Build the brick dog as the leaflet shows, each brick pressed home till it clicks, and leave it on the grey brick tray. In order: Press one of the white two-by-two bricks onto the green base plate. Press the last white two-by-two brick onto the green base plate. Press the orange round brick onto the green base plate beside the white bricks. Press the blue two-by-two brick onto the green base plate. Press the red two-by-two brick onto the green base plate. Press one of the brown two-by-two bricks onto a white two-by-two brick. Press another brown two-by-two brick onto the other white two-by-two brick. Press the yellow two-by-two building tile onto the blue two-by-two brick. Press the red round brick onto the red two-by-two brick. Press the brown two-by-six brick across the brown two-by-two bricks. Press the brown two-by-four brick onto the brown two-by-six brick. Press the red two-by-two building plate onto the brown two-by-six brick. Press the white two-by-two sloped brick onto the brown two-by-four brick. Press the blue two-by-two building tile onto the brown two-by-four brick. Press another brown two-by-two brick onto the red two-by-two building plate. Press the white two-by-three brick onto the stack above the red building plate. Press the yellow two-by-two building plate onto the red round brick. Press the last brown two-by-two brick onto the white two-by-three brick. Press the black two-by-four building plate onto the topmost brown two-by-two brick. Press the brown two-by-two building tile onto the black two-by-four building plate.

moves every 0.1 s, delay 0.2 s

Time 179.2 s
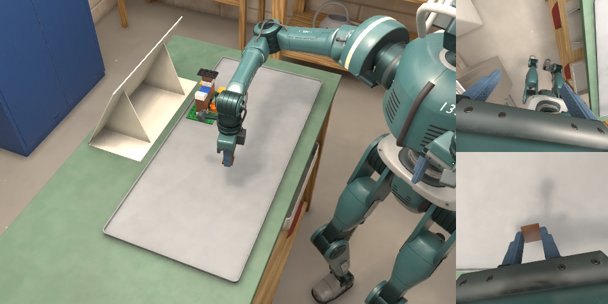C547 R502754475500600499521501598031e533693543 L600674374500600501444499583110e670622346

R489481551500503500500
R489481552
R489482551501502500500
R489482551501503499500
R489482550500503500500e520477511
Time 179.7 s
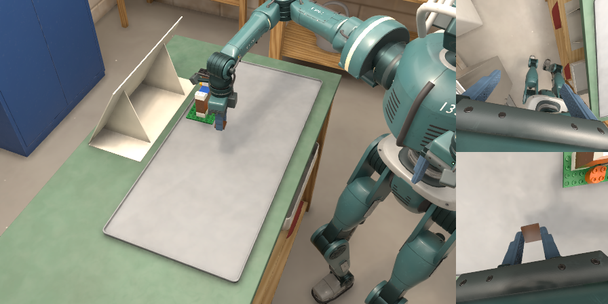C547 R496744502500600500526500597031e545675558 L600674374500600501444499583110e670622346

R490482550500503500500e520482510
R490481551
R490482551501502500500
R489484550501503500500
R490489545500503500500
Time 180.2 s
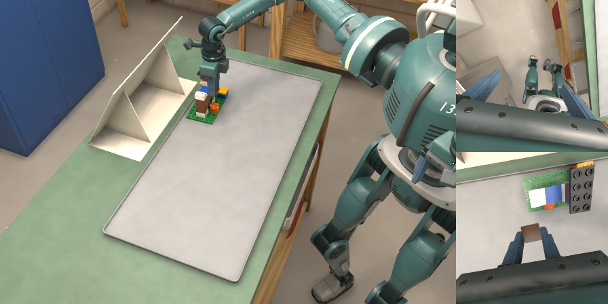C547 R490734530500600500530500595031e555663564 L600674374500600501444499583110e670622346

R492495539
R495505524
R498511509
R499510501
hold
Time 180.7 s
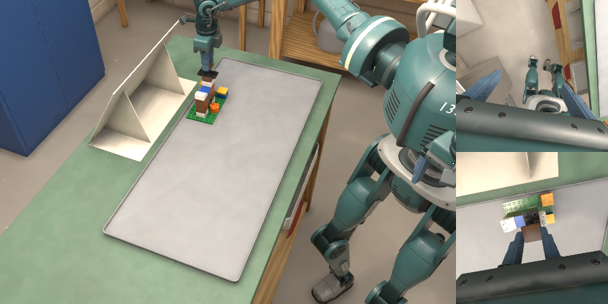C547 R485730551500600499534501594031e558660565 L600674374500600501444499583110e670622346

hold
hold
R501502500
R501505500500501499500
R501506500
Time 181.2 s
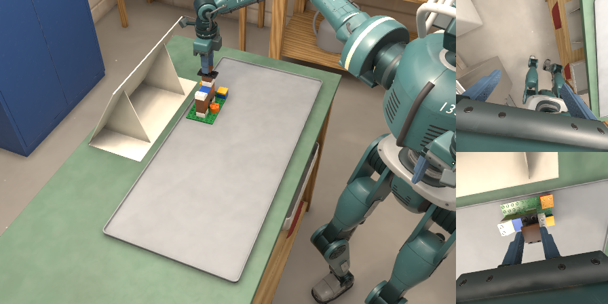C547 R485732552500600500533500594031e557660564 L600674374500600501444499583110e670622346

R500504500500500500500
R500503500
R500503500
R500505500
R500507500
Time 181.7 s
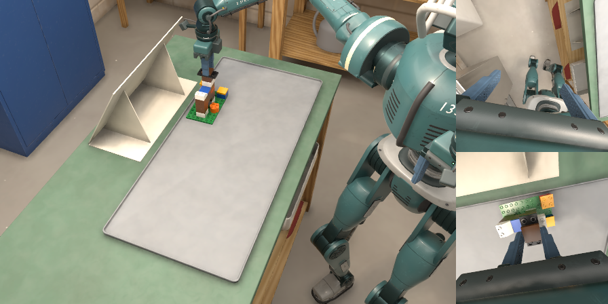C547 R485735552500600500534500594031e557661564 L600674374500600501444499583110e670622346

R500511500
R500513500
R500511500
hold
hold
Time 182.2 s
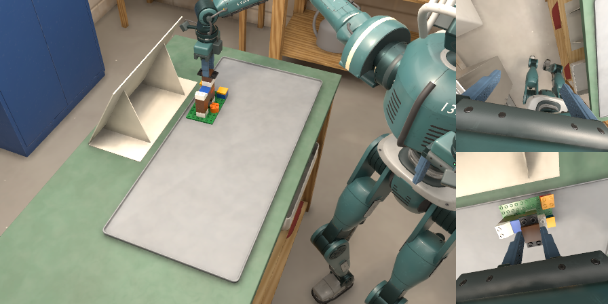C547 R485736552499600500534500594031e556661564 L601674374500600501444499583110e670622346

R500506500
R500501500500500499510
R500500500
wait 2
R500497500500500500540
R500487499500500500540
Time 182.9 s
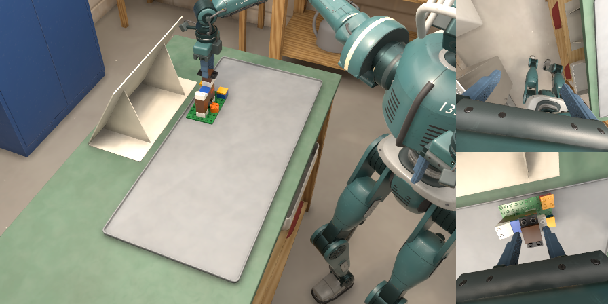C547 R485736552500600500534500594041e556661564 L600674374500600501444499583110e670622346

R504475498500500500540
R518468491
R531466484e528479507
R536466481e531479506
R535469482500500500500e530481504
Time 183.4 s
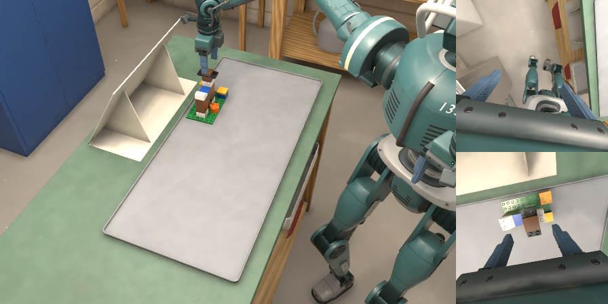C547 R488727550500600500534500594077e560657565 L600674374500600501444499583110e670622346

R528475485
R521481489
R512491494
R503497498
hold
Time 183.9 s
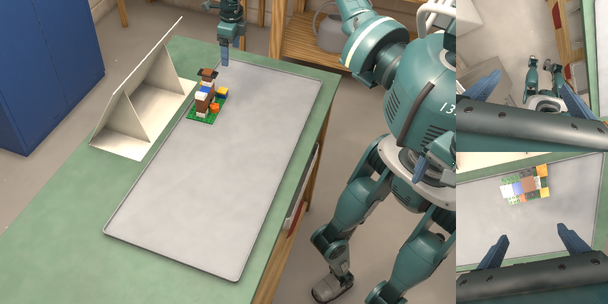C547 R504712542500600500534500594090e575648567 L600674374500600501444499583110e670622346

hold
hold
hold
hold
hold
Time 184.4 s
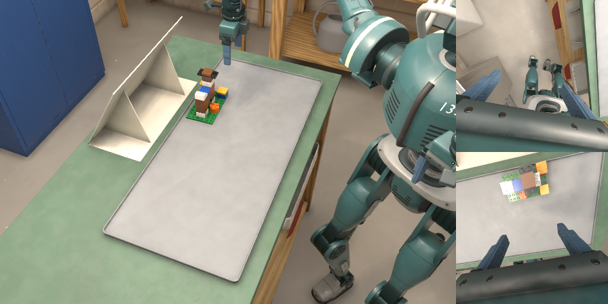C547 R505711541500600500534500594090e575647567 L600674374500600501444499583110e670622346

hold
hold
hold
hold
hold
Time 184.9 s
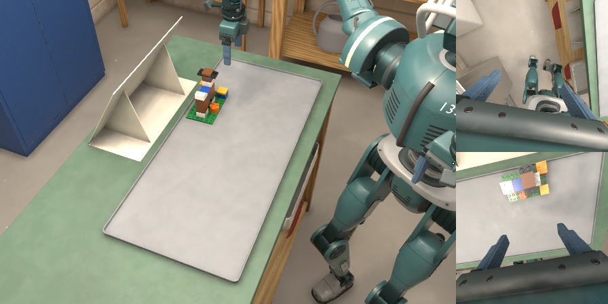C547 R505711541500600500534500594090e575647567 L600674374500600501444499583110e670622346

done
